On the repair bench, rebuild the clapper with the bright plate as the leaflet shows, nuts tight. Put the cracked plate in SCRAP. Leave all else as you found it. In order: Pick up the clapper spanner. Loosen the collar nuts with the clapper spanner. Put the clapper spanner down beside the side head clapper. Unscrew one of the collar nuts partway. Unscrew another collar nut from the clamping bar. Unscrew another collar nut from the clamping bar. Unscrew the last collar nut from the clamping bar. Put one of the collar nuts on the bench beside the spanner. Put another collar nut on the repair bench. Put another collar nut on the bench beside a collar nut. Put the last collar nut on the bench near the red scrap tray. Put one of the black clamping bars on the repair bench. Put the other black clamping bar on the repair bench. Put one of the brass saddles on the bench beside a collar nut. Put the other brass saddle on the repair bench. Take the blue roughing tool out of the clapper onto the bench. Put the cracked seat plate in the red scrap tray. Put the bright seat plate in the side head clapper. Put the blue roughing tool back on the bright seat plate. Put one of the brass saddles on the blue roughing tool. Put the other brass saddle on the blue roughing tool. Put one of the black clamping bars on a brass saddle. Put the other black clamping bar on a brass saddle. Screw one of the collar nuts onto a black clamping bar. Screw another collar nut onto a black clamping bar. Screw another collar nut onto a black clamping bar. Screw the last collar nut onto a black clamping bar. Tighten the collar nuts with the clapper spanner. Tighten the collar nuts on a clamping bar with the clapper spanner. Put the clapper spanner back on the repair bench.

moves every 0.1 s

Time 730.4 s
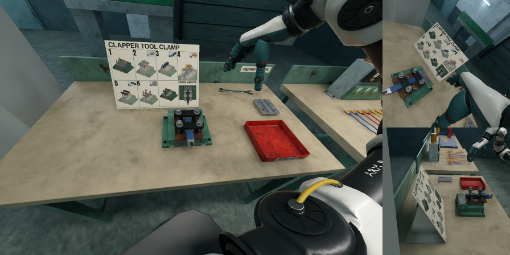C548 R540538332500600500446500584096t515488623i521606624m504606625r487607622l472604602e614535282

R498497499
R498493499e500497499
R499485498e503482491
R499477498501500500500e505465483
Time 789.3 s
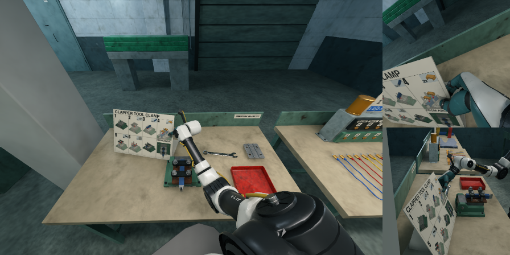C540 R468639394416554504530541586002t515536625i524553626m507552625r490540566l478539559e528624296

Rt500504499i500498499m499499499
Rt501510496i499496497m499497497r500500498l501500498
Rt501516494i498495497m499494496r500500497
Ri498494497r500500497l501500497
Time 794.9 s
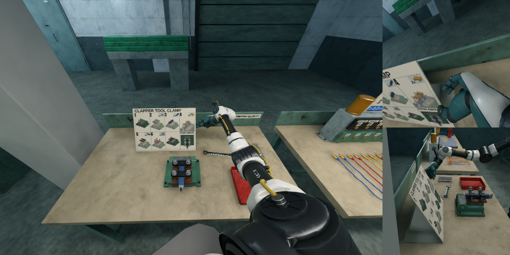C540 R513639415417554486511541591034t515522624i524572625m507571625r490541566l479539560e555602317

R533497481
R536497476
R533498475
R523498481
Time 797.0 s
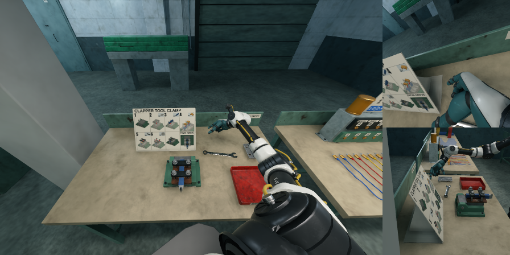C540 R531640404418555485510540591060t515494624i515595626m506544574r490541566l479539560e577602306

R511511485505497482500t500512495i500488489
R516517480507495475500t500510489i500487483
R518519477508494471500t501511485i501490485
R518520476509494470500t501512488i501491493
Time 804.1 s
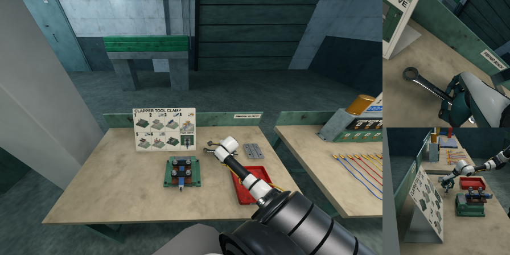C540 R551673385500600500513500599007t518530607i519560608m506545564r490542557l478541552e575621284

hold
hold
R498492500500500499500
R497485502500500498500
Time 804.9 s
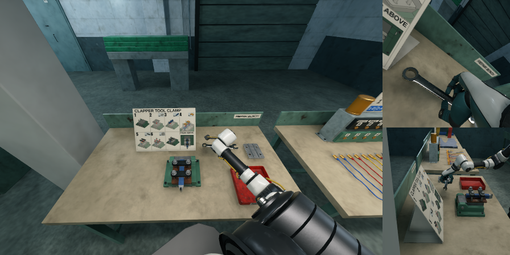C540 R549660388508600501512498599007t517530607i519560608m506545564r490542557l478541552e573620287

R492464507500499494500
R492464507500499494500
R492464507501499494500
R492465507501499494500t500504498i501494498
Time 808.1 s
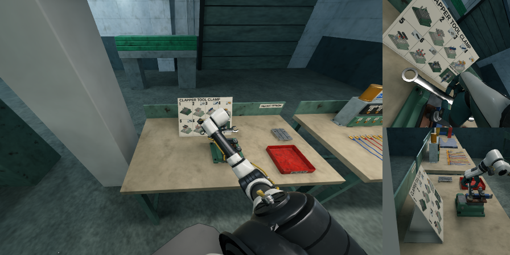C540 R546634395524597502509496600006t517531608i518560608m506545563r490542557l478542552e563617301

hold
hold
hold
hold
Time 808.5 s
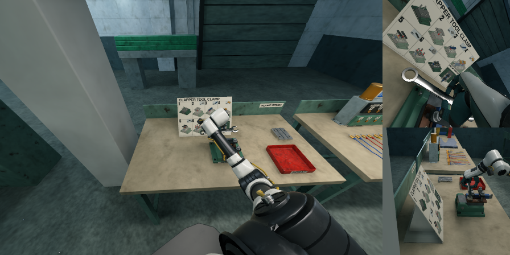C540 R544634394523597502509496600006t517531608i518560608m506545563r490542557l478542552e560617300

R495496497
hold
hold
hold
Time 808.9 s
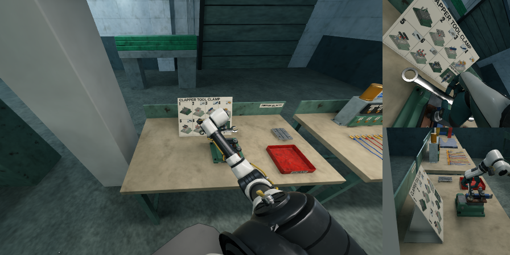C540 R544634394523597502509496600006t517531608i518560608m506545563r490542557l478542552e561618300

R498502500500500499500
R493506501500499498500
R486511504499498495500
R481514506499497493500
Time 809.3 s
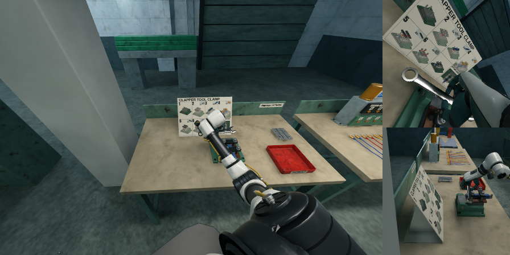C540 R541638395527596502507496600006t517531608i518560608m506545563r490542557l478542552e555619300

R476512509499496491500
R475509509499496491500
R477510509499496491500
R480516506499497492500
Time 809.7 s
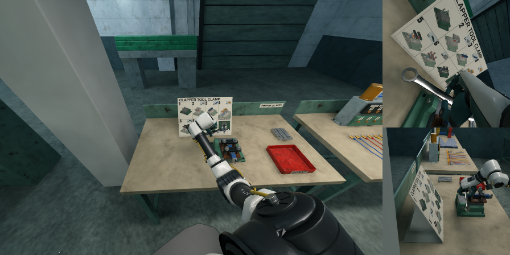C540 R534642399537593502502497600006t517531608i518560608m506545563r490542557l478542552e540621302

R484522504499497494500
R487526503500498496500
R491527503500498497500
R492527502500499497500
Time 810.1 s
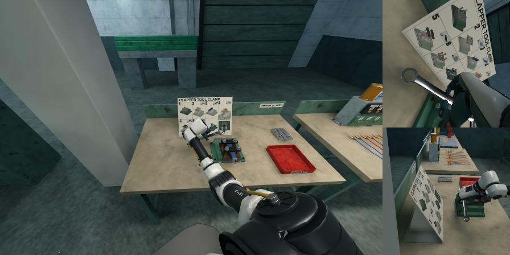C540 R528654401544590502498499600006t517531607i518560608m506545563r490542557l478542552e533621301

R494520501500499498500
R496513500
R498504499
R499500499
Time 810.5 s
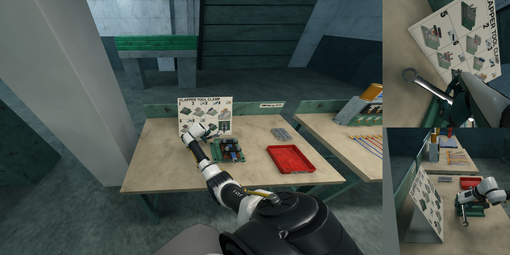C540 R527659401545589502498499600006t517531607i518560608m506545563r490542557l478542552e530621300

hold
hold
hold
hold
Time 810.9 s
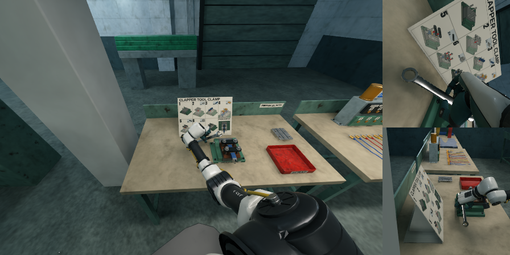C540 R527659402545589502498499600006t517531607i518560608m506545563r490542557l478542552e530621300

R500498498500500499500
R500497497
hold
R500497498
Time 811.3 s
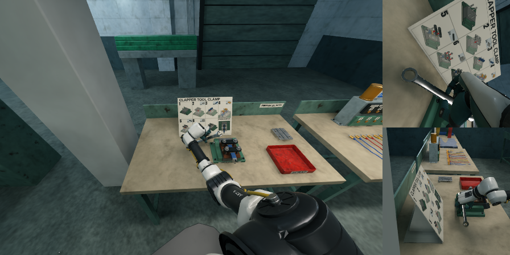C540 R527659401546589502498499600006t517531607i518560608m506545563r490542557l478542552e530622300

hold
hold
R499501499501500500500
R499505499501501500500
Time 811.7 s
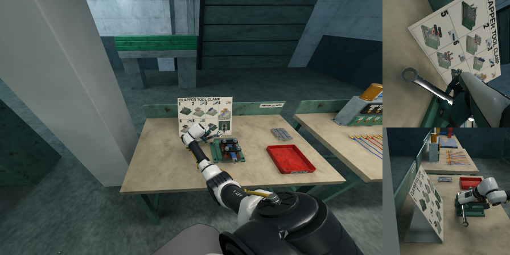C540 R527660401546589502498498600006t517531607i518560608m506545563r490542557l478542552e530622300

R500511498502502499500
R500513498502502499500
R500513498502502499500
R500510498
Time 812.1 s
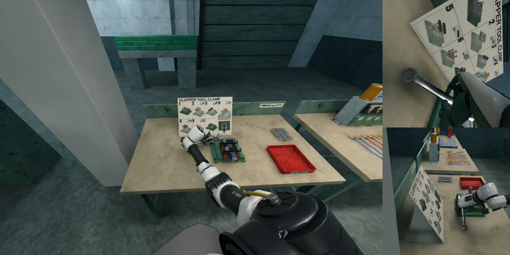C540 R527666401547588503501496600006t517531607i518560608m506545563r490542557l478542552e529622299

R500506498
R499503498
R499500499
hold
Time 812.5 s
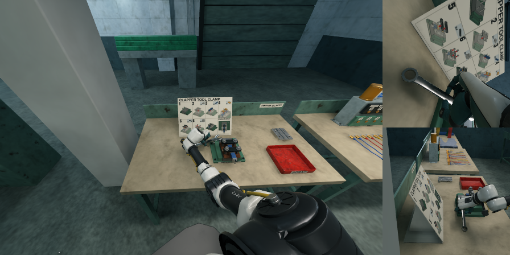C540 R527667402547588503501496600006t517531607i518560608m506545563r490542557l478542552e529622300

hold
Rt500502498i501496499
Rt500501499i500499499
Rt500499500i500501500
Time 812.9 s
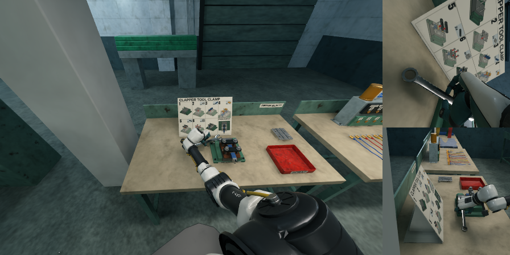C540 R527667402547588503501496600006t517531607i518561608m506545563r490542557l478542552e529622300

Rt500496501i499503500
Rt500494501i500505500
Rt500490500i499510499m500499505r500499502l500500502
R500498498t500495499i499508499m500500506r500498506l501498505
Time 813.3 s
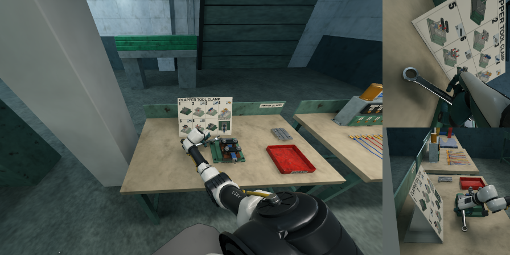C540 R527668401547588503501496600018t517523607i517569608m506544566r490542558l478541553e529622299

Ri499504500m500500506l500499504
Rm500500506
R498494499r500500502l500500502
R495490499r500500502
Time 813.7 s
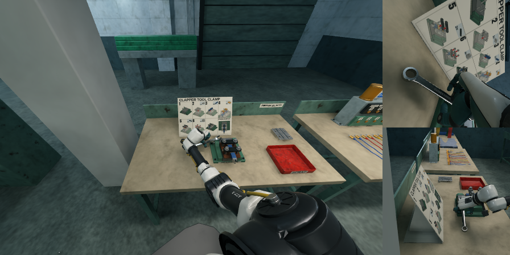C540 R527667401547588503501496600020t517523607i517571608m506544573r490540563l478540557e529622299

R491483499m500500501r500500502
R489479498r500500502l501500501
R490480498r500500502
R493485498l500500501
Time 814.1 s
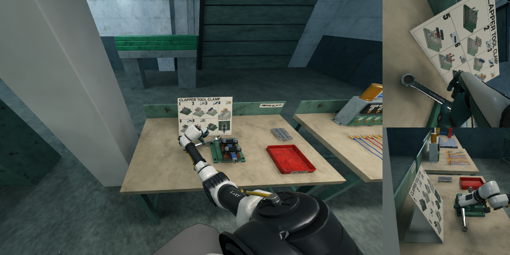C540 R523660401547588503501496600020t517523607i517571608m506544574r490540566l479540558e527622300

Rl500499501
hold
hold
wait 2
Rt500498504i500503506m500500505
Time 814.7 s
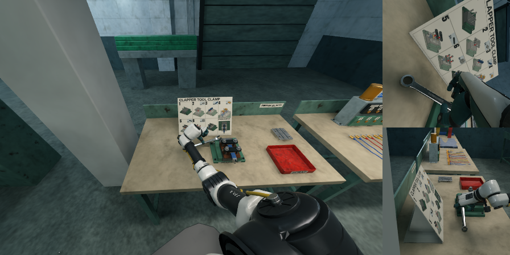C540 R523659401547588503501496600020t517523607i517571608m506544574r490540566l478539559e526621300

Rt501490513i501514514m499505523
Rt502477517i503526516m498528544
Rt498470511i504526509m498551543
Rt498476503i506518501m498551525
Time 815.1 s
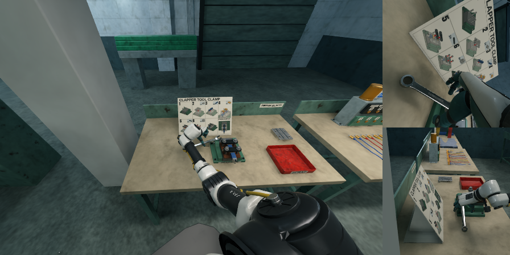C540 R523659401547588503501496600080t517496624i520600625m504581623r490540566l478539559e526621300

Rt497488499i505508499m503536506
Rt499495499i503504499m503517500
hold
hold
hold
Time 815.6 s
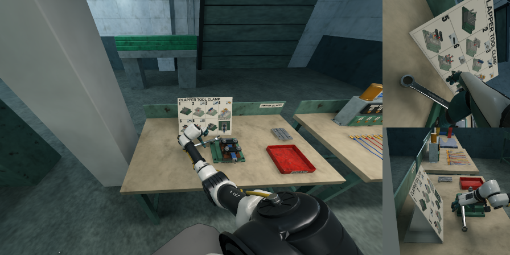C540 R523659401547588503501496600096t515487623i524606624m507606625r490540566l478539559e526621300

R500496497498497497500t500512501i500484501m500488500
R501493495496493494500
R501490492493487490500t500515501i500486501m500488500
R502489490491482486500t500513500i500487500m500488500
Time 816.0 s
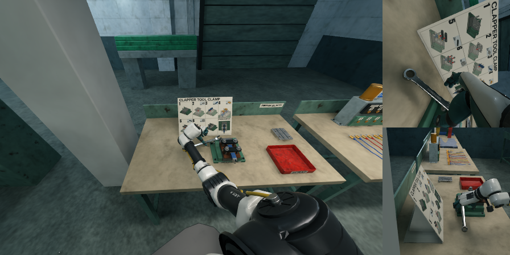C540 R524657399555584503489503599073t515502624i524589625m507593625r490540566l478539559e527622299

R503488489489480483500t500513500i500487500m500488500
R503489489489480483500t500512500i500489500m500488500
R503489491489480483500t500511500i500488500m500488500
R503490491488479483500t500510500i500488500m500488500
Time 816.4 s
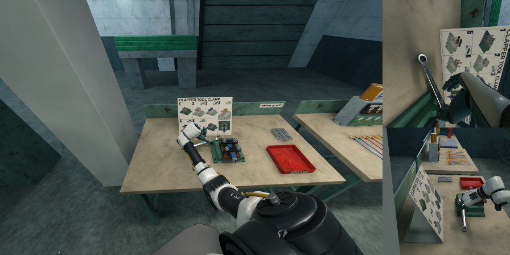C540 R526653396571569510465523591042t515517624i524572626m507577625r490540566l478539559e527623297

R503490492488479483500t500509500i500495500m500488500
R503490492489480483500t500509500i500496500m500495500
R503491493489480484500t500503500m500495500
R502491493489480483500t500503500m500497500
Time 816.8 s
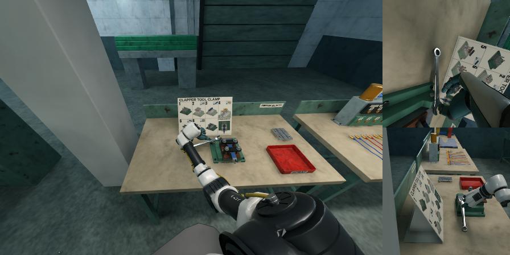C540 R528649394581554522450546573026t515525624i524566626m507567625r490540566l478539559e527624296

R502492494489479483500t500503499i500498499
R501493494489479483500t501512497i499494498m500495498r500500498l501500498
R502495495489479484500t500503500i500498500m500498500r500500499l501500500
R501497495489479484500t500507499i500497500m500496499r500500498l500500499
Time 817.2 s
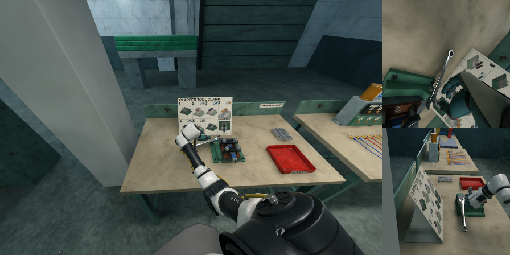C540 R528647393583540538445567550016t516532623i523563625m507563625r490540565l479539559e527625294

R501499495489479483500t499495502i500503501m500502501r500500501l500500501
R500499496489478483500l500500501
R499500496490479483500t500495501
R498500496490479484500
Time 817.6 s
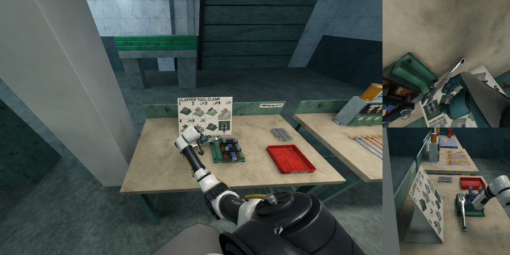C540 R528647393577528557452585524021t515528625i523565625m507565625r490540566l479539559e528627291

R498501496490479484500
R497503497489478484500
R497506497489478484500
R496507497490478484500
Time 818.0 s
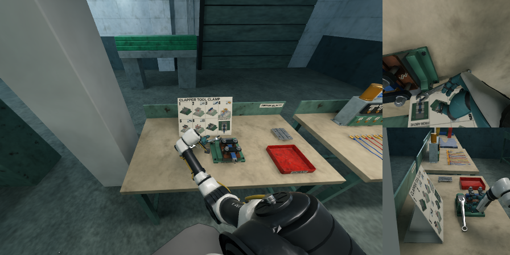C540 R527649393563522575468595498022t515528624i523565625m507565625r490540566l479539559e528628289

R496509497490478484500
R495510496490478484500
R495511496490478484500
R494511496490477484500
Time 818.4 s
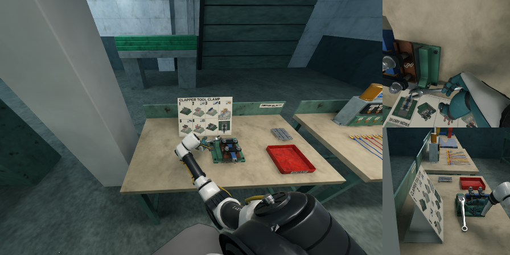C540 R524653392542521588493598480022t515528624i523565625m507565625r490540566l479539559e529630286

R494513496490477484500
R493515496490477484500
R492517495491478484500
R492518495491478485500
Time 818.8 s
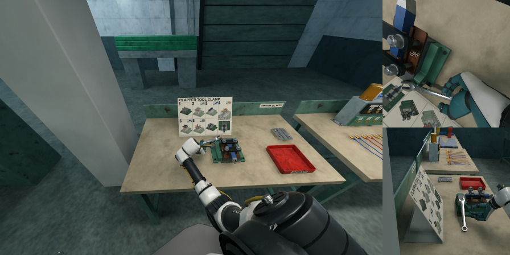C540 R520660391519527595523592469022t515528624i523565625m507565625r490540566l479539559e529631282

R494516495493482488500
R496511497495487491500
hold
R499500498499498498500
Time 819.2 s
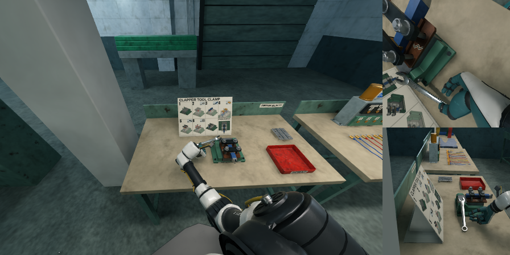C540 R519665391508531595537587469022t515528624i523565625m507565625r490540566l479539559e529632280

hold
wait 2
R499500503
R500501508499500500500
R500502514498501500500
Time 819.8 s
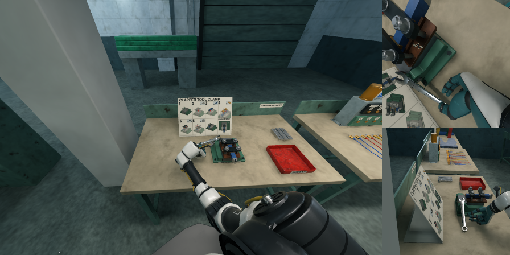C540 R519666392507532595537587468022t515528624i523565625m507565625r490540566l479539559e529632282

R500503517
R500504517499501499500
R501504514
R500501510
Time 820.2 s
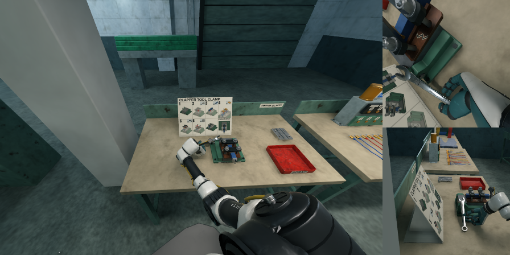C540 R519668398509533594538586466022t515528624i523565625m507565625r490540566l479539559e527628288

R500500506
R500499503
hold
hold
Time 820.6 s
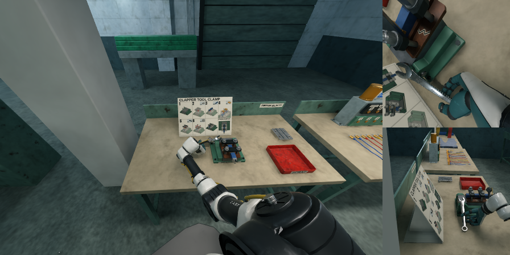C540 R519668401509533594538586466022t515528624i523565625m507565625r490540566l479539559e526627290

hold
Rt502517498i498492499m498490497
Rt503524494i498487496m498488495
Rt504524492i499487495m499488494
Rt505526488i499488495m500488494
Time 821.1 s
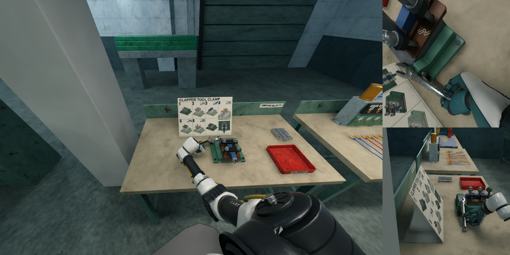C540 R519668401509533594538586466001t517541623i522557623m505558622r490540566l479539559e526627290

Rt505528484i499488494m500488493
hold
Rt504528484i499488494
hold
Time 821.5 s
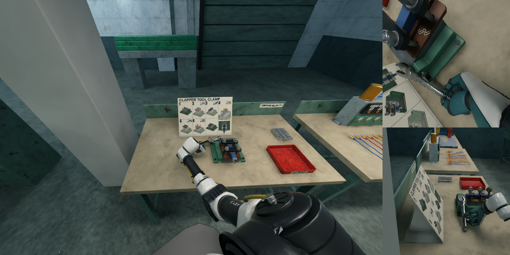C540 R519668401509533594538586466000t517542622i523557623m504557622r490540566l479539559e526627290

hold
R500496498
R500492498
R500484499
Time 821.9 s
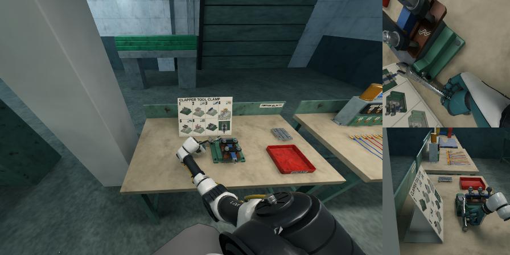C540 R519668400509533594538586466000t517542622i523557623m504557622r490540566l479539559e526627290

R500476499
R500467499
R499463499
R499466499
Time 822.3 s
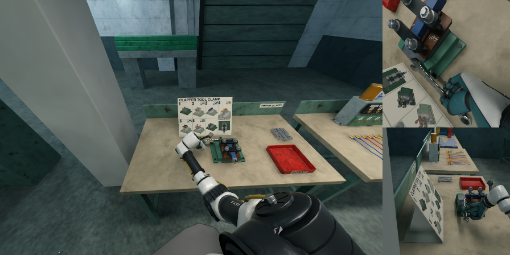C540 R519657400509533594538586466000t520543622i523560623m504554620r490540566l479539559e527627291

R499475499
R500486499
Rm501492496
R500497499
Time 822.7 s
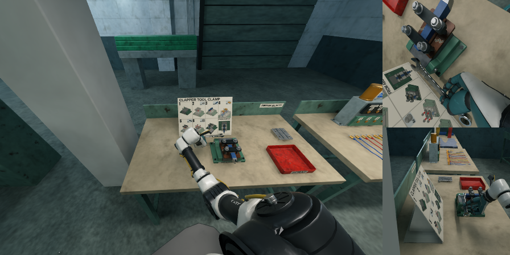C540 R519651400509533594538586466000t520543622i523560623m504554620r490540566l479539559e527627292

Rt500526485i498488495
hold
hold
B498499505
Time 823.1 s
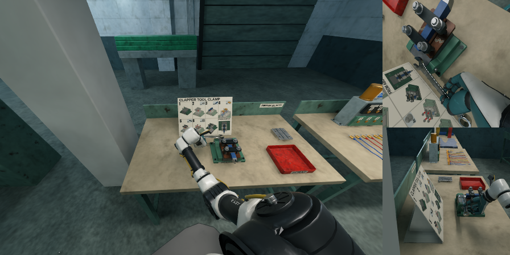C540 R519651400509533594538586466000t520544621i523561624m504554620r490540566l479539559e527627292

B492495518
B484490536
B477486552
B472483562
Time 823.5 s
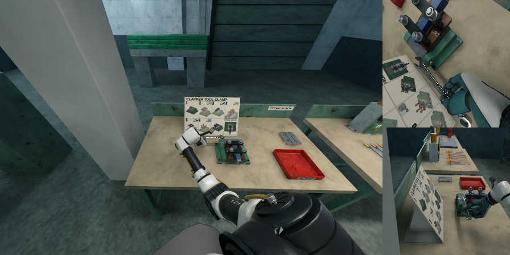C540 R520651400509533594538586466000t520544621i523561624m504554620r490540566l479539559e529627290

B472482563
B475484557
B481488543
B489493524
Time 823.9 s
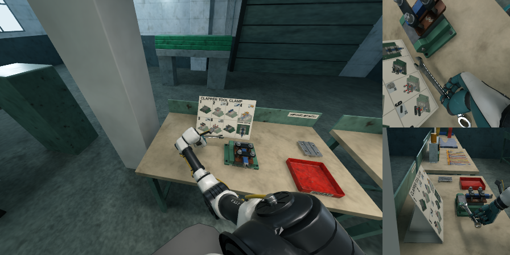C540 R519651401509533594537586466000t520544621i523561624m504554620r490540566l479539559e525627293

hold
hold
hold
hold
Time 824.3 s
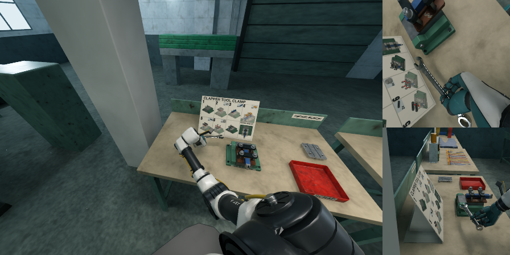C540 R519651400509533594538586466000t520544621i523561624m504554620r490540566l479539559e527627291

hold
hold
hold
hold
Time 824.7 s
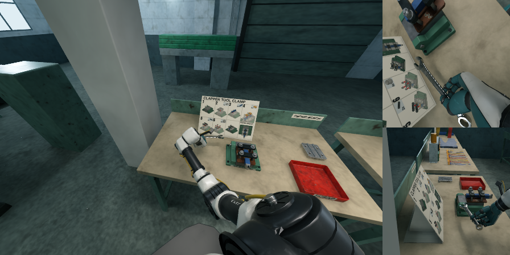C540 R519651400509533594538586466000t520544621i523561624m504554620r490540566l479539559e527627292

hold
R501491500501502500500
R505483503501506501500
R510470507502511502500
